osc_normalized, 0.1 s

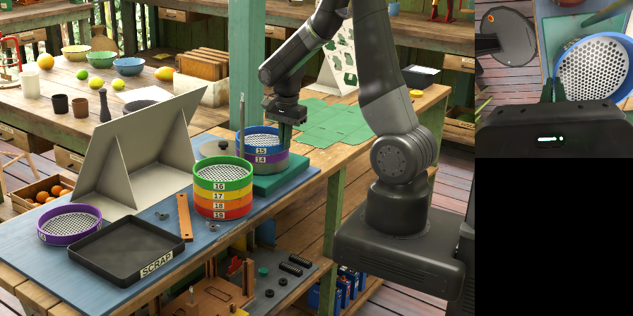R 434 -129 137, 0 0 -100, 100 -7 0, 4. Camera -261 1218 796, 49 -77 -42, -84 -54 0

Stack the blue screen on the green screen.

[0.002, 0.004, 0.024, 0.000, 0.000, 0.000, 0.99]
